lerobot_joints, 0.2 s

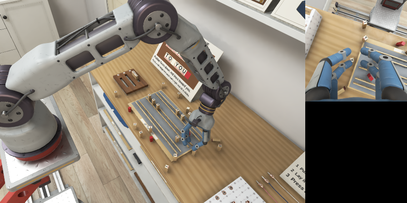R joints 17 60 86 -19 57 -114, 703 -219 82, -41 -16 -90, -36 93 0, 21, tips 18 -19 147, 18 18 147, -18 18 147, -18 -18 146. Torso joints 540. Base. Camera 294 -554 834, 38 59 -72, 85 -53 1
{"j1.pos": 16.5, "j2.pos": 60.1, "j3.pos": 85.8, "j4.pos": -18.6, "j5.pos": 56.9, "j6.pos": -114.3, "grip.pos": 17, "thumb_x.pos": 18.4, "thumb_y.pos": -18.9, "thumb_z.pos": 146.7, "index_x.pos": 18.4, "index_y.pos": 18.4, "index_z.pos": 146.7, "middle_x.pos": -18.4, "middle_y.pos": 18.5, "middle_z.pos": 146.6, "ring_x.pos": -18.4, "ring_y.pos": -18.2, "ring_z.pos": 146.4, "t1.pos": 540.0, "forward.pos": 0.0, "left.pos": 0.0, "turn_left.pos": 0.0}

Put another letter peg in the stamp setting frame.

{"j1.pos": 17.4, "j2.pos": 60.7, "j3.pos": 85.9, "j4.pos": -21.0, "j5.pos": 55.0, "j6.pos": -116.4, "grip.pos": 17, "thumb_x.pos": 18.4, "thumb_y.pos": -18.9, "thumb_z.pos": 146.7, "index_x.pos": 18.4, "index_y.pos": 18.1, "index_z.pos": 146.6, "middle_x.pos": -18.4, "middle_y.pos": 19.1, "middle_z.pos": 146.7, "ring_x.pos": -18.4, "ring_y.pos": -18.3, "ring_z.pos": 146.4, "t1.pos": 540.0, "forward.pos": 0.0, "left.pos": 0.0, "turn_left.pos": 0.0}
